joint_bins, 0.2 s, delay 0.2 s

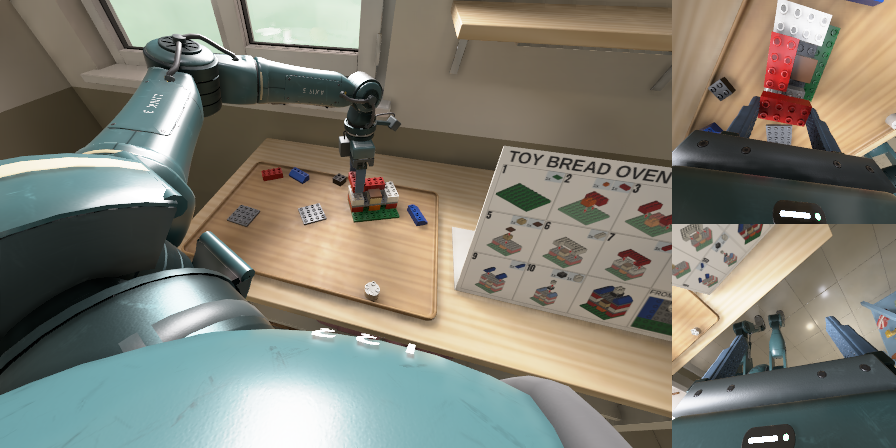R joints -21 137 35 106 -47 83 -143, 396 -264 329, 0 0 -100, 0 -100 0, 110. L joints 101 52 -112 83 -81 77 -14, 518 340 103, -1 -1 -100, -67 -74 1, 62. Torso joints 369. Base. Head 40 48. Camera 90 51 496, 52 43 -74, 64 -77 0

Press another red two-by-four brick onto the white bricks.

128 128 128 128 128 128 128 255 125 127 128 127 127 125 128 122 128 128 128 128 128 128
